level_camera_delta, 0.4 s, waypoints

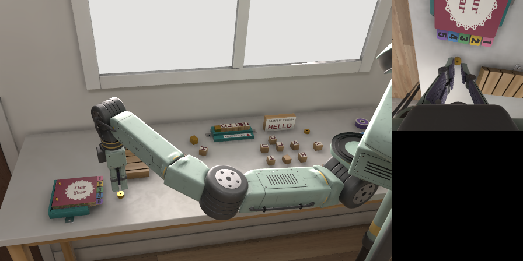R -214 758 784, 0 100 0, -31 0 95, 14. Base. Camera 815, 1 58 81, 100 -2 0

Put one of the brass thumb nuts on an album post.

R501536499500500500524 B500500500
